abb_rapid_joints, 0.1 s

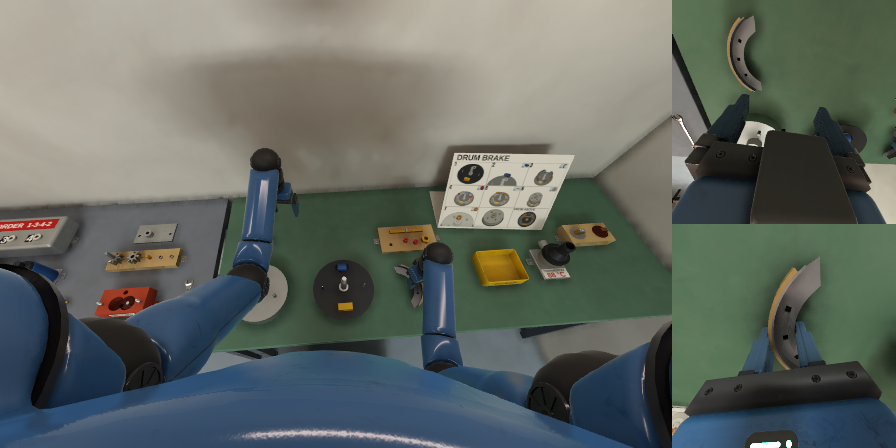R joints 7 -2 93 0 -91 -29, 419 -260 880, 0 0 -100, -37 93 0, 33. L joints 1 26 84 0 -110 -1, 585 222 1041, 0 0 -100, 0 -100 0, 94. Torso joints 836. Base. Camera 99 4 1747, 53 3 -85, 6 -100 0
T_ROB_R: MoveAbsJ [7.5,-2.1,92.9,0.1,-90.8,-29.2], vmax, fine, tool0;
T_ROB_R: g_MoveTo 32.9;
T_ROB_L: MoveAbsJ [0.7,26.3,83.7,0.0,-110.0,-0.7], vmax, fine, tool0;
T_ROB_L: g_MoveTo 94.0;
Set_torso [835.5];
Set_base [0.0,0.0,0.0];

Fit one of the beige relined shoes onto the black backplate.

T_ROB_R: MoveAbsJ [7.4,-2.2,93.8,0.1,-91.6,-29.1], vmax, fine, tool0;
T_ROB_R: g_MoveTo 0.2;
